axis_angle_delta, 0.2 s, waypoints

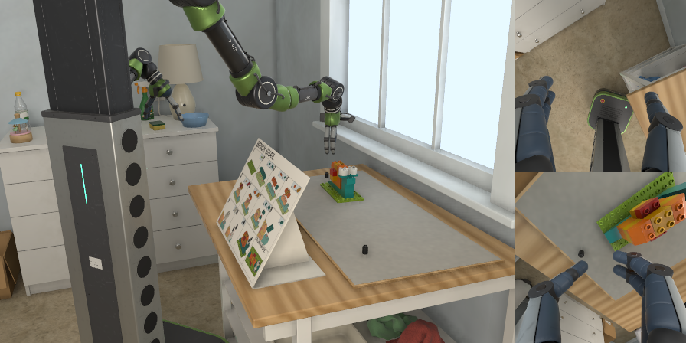R 638 -423 137, -12 -2 -99, -98 -17 12, 36, tips 0 -27 145, 12 26 146, -12 26 147. L 475 221 256, 19 10 -98, 19 -98 -6, 126, tips 0 75 145, 12 -74 147, -12 -74 147. Base. Camera -1098 -1011 634, 84 44 -30, 45 -89 -4

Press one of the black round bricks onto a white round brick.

right position: 3.4 2.7 -1.9; rotation: -0.03 -0.10 -1.00 12.9; gripper: 3.6; thumb: 0.0 0.0 0.0; index: 0.0 -0.1 0.0; middle: 0.0 0.0 0.0
left position: 0.0 0.0 0.0; rotation: -1.00 0.05 -0.08 0.1
base: 0.0 0.0 0.0
